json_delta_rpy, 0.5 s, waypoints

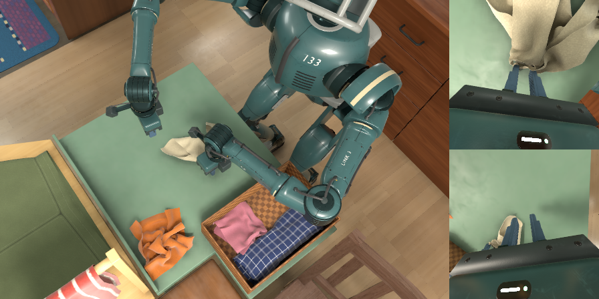R 517 -128 89, -1 0 -100, -18 -98 0, 24. L 417 62 13, 0 -1 -100, -100 0 0, 22. Base. Camera 735 436 1212, -28 -31 -91, -79 61 4

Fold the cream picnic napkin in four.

{"right": {"position": {"x": 0.9, "y": -0.2, "z": -0.8}, "rotation": {"roll": 0.0, "pitch": 0.1, "yaw": 0.0}}, "left": {"position": {"x": -0.4, "y": -0.1, "z": -2.9}, "rotation": {"roll": 0.3, "pitch": -0.1, "yaw": 0.4}}, "base": {"forward": 0.0, "left": -0.1, "turn_left": 0.0}}
